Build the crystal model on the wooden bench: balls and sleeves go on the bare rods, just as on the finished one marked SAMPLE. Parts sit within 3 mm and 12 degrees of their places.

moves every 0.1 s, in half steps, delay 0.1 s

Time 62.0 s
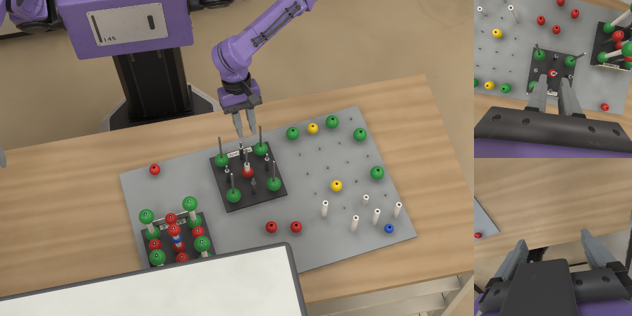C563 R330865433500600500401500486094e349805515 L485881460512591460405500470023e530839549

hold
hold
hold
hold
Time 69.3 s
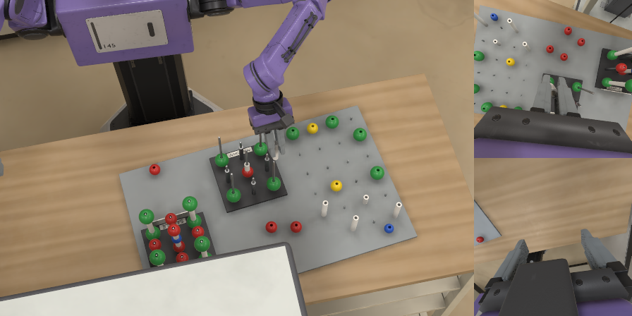C563 R329865430500600500401500487094e349805511 L503876446513591459405500470013e530839544

hold
hold
hold
L501516498
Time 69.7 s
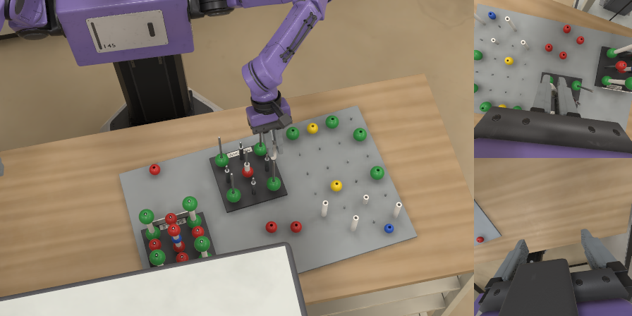C563 R329865430500600500401500487094e349805511 L502876446512591459404500471013e530839544

L503530500
L503540500
L503540500
L500544500
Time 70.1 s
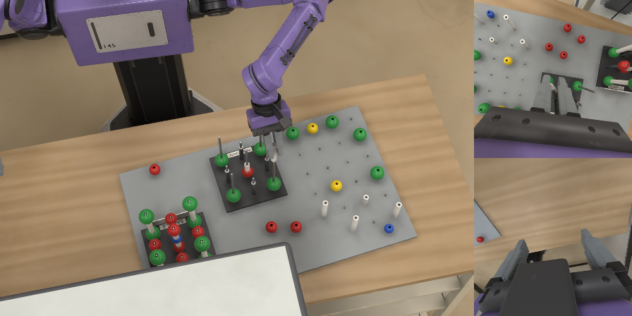C563 R329865430500600500401500487094e349805511 L503879446512591459404500471013e531840544

L500554500
L499574502
L500592500
L500600500
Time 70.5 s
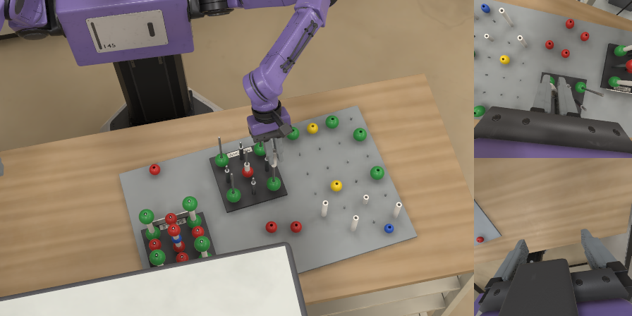C563 R329865430500600500401500487094e349805511 L503887446513591459404500471013e532843544

L500600500
L499584502
L499566502
L499540502
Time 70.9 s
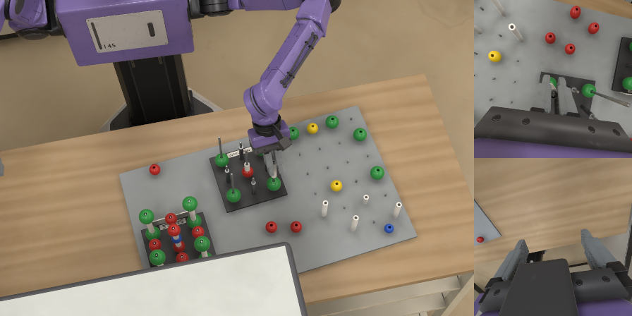C563 R329865430500600500401500487094e349805511 L503903446513591460404500471013e533847543

hold
hold
hold
L500500500
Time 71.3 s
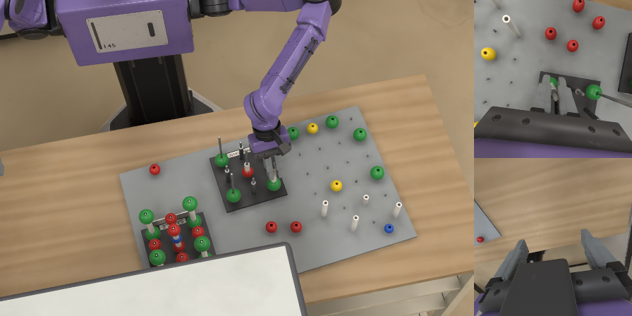C563 R329865430500600500401500487094e349805511 L503908446512591459404500471013e534849543

hold
L500500500500500500510
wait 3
L500494500
L500470500
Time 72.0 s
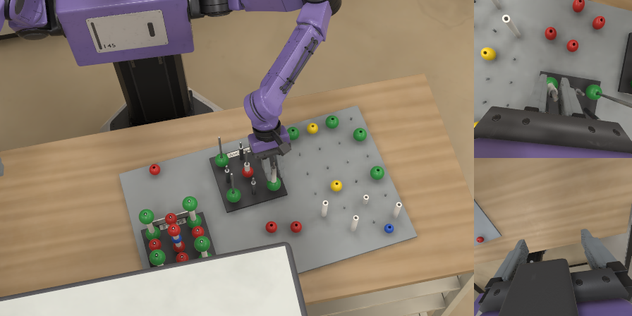C563 R329865430500600500401500487094e349805511 L503908446512591459404500471023e534849543

L500438500
L500402500
L503378500
L518376496500498500500
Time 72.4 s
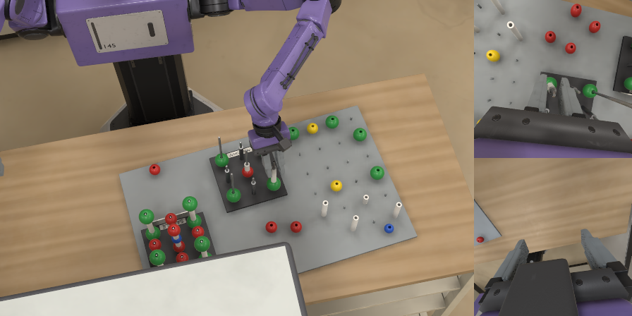C563 R330865430500600500401500487094e349805511 L503901446512590459404500471023e533847544

L541390491498496499500
L577426480497492498500
L608464470496490499503
L632496465494488498500
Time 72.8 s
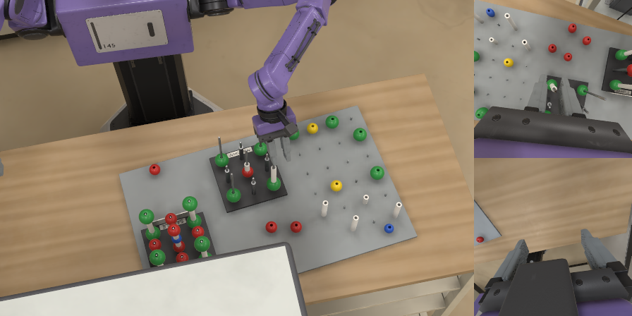C563 R329865430500600500401500487094e349805511 L508883445513590459405500469023e532842545

L640512464494486498500
L643522464492486497500
L643526464494486495500
L643532464494486495500
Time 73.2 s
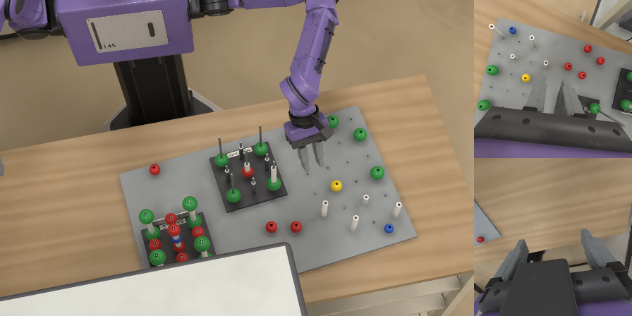C563 R330865430500600500401500487094e349805511 L528883439516589457407499463026e533844545

L643534464494486495500
L642540465492486494500
L639544466492486494500
L636550466492486494500
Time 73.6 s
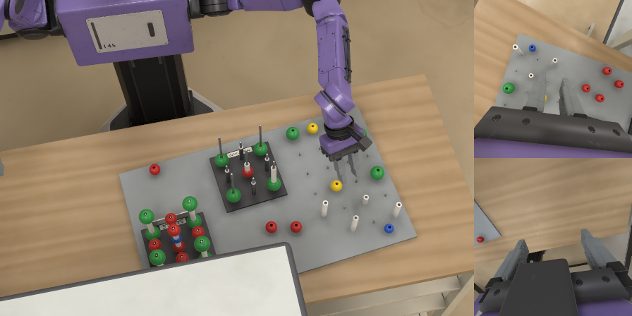C563 R329865430500600500401500487094e349805511 L550888433521587456410500456026e532847541

L634558466494488495500
L624570467494488495500
L613580471494490495500
L584584477495492496500
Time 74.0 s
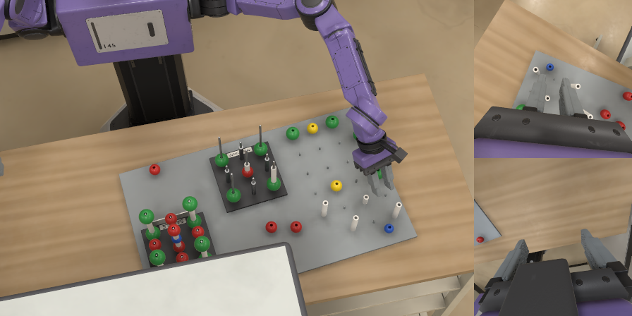C563 R329865430500600500401500487094e349805511 L571896428526586455413500451026e530850532

L555578486495494496500
L528556493
hold
hold
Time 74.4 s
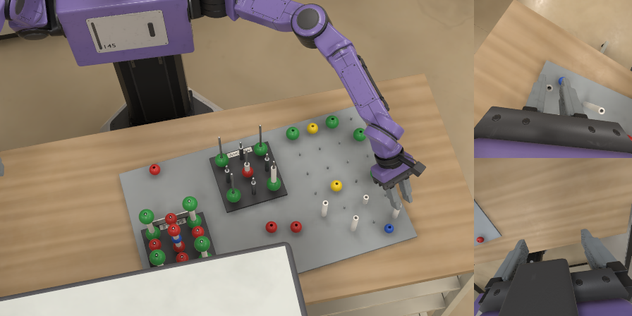C563 R330865430500600500401500487094e349805511 L582908425528584454415500447026e528857525

hold
hold
L500524500
L500544500
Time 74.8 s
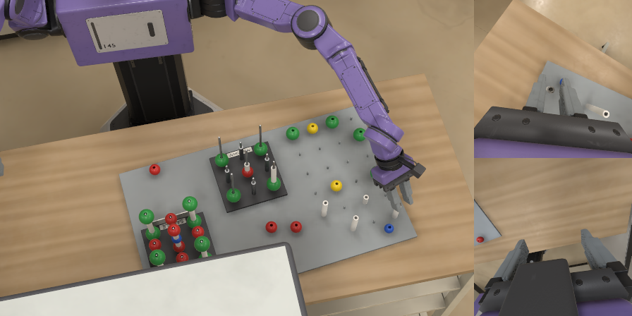C563 R329865430500600500401500487094e349805511 L582910425529584454415500447026e528858525

L500556500
L500550500
L500534500
hold
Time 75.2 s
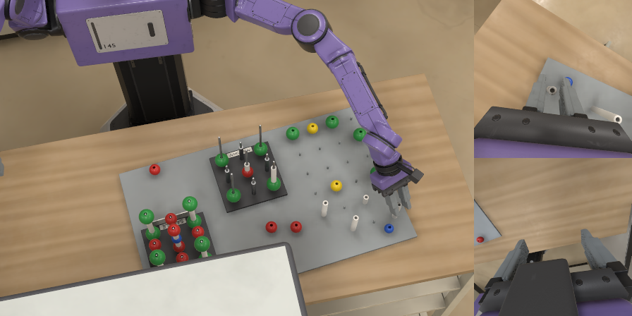C563 R330865430500600500401500487094e349805511 L582918425529584454415500447026e528860524

hold
hold
L500500500500500500481
hold
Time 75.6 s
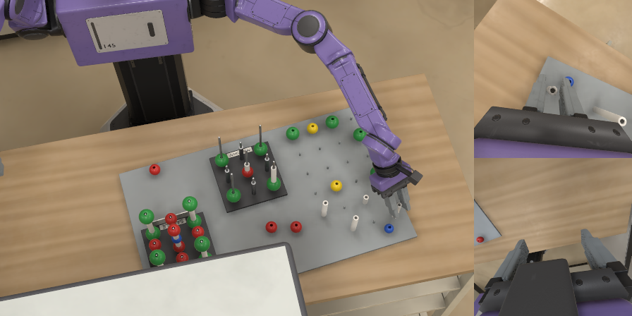C563 R329865430500600500401500487094e349805511 L582919425529584454415500447026e528861524

hold
hold
L500494500
L498472499
L494444501
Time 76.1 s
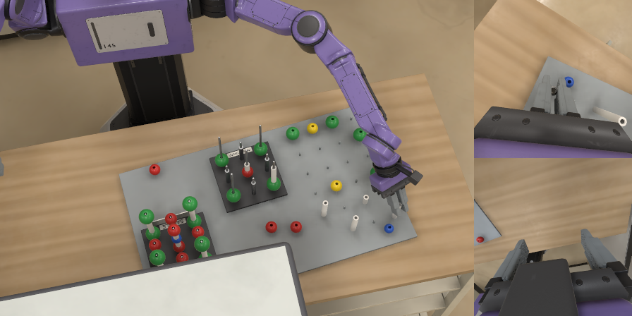C563 R329865430500600500401500487094e349805511 L582919425529584454415500447013e528861524

L476414502500502500500
L454396506500504500500
L424394509500506500500
L403402514500506500500
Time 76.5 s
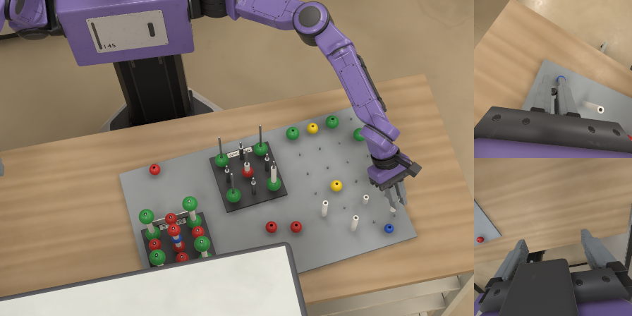C563 R330865430500600500401500487094e349805511 L578906425529584453415500448013e529856527

L386416513502508501500
L377428516502508501500
L369438516502510501500
L365444518502510501500
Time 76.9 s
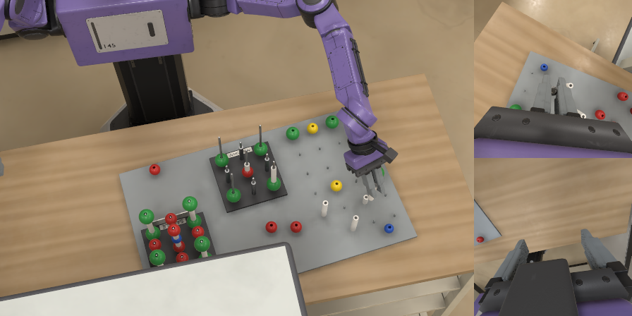C563 R329865430500600500401500487094e349805511 L561893427527584452413500451013e531849535

L363450518502510501500
L361454517502510501500e501486518
L359460516500510500500e497484510
L358462515500510500500
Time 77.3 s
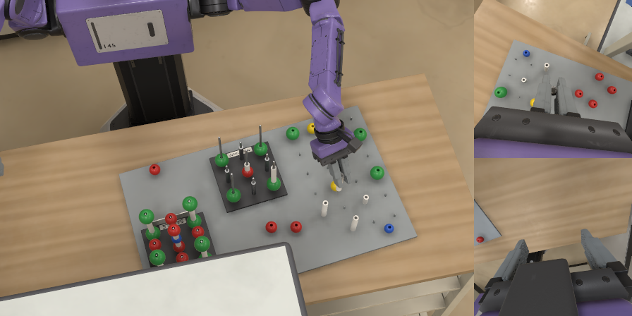C563 R329865430500600500401500487094e349805511 L540885430524584451410500456013e532845540

L357466516500510500500
L355468518502510501500
L355472518502512501500
L355474518502512501500
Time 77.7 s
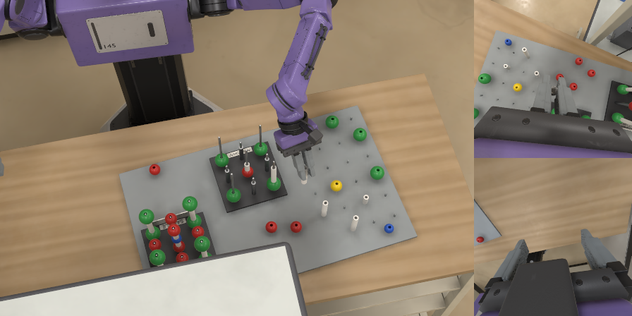C563 R329865430500600500401500487094e349805511 L519880433522584450408500460013e531842541

L355478518500512500500
L355480518500510500500
L357484516500510500500
L361490517502510501500
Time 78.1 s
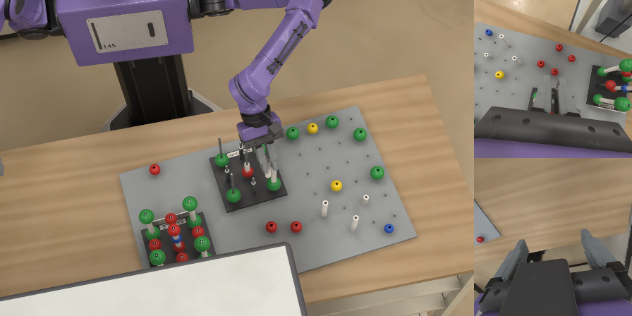C563 R329865430500600500401500487094e349805511 L496876435519583448406500466013e527837538

L383504514502510501500
L412516512
L448516507
hold
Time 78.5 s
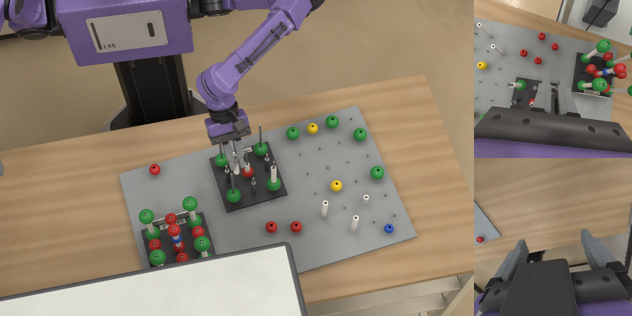C563 R329865430500600500401500487094e349805511 L479876438517584448405500470013e522832533

L492504501
hold
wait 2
L500504500
L498508499
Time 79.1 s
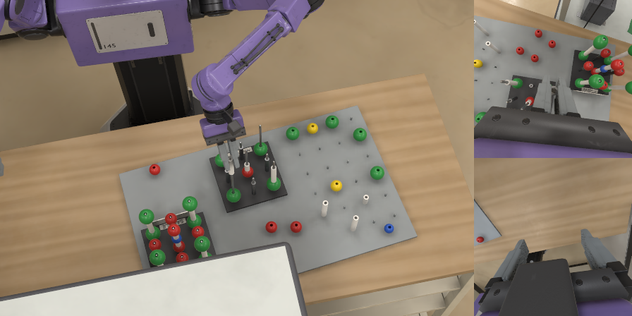C563 R329865430500600500401500487094e349805511 L477877438516584448404500471013e521832531

L497516500
L497524500
L499536502
L500552500
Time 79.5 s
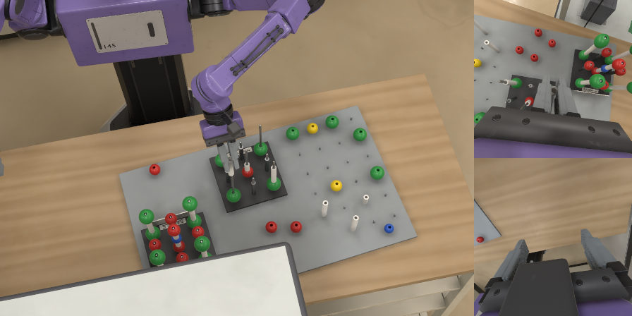C563 R329865430500600500401500487094e349805511 L476879438516584448404500471013e521832531

L500574500
L500592500
L500600500
L499600502
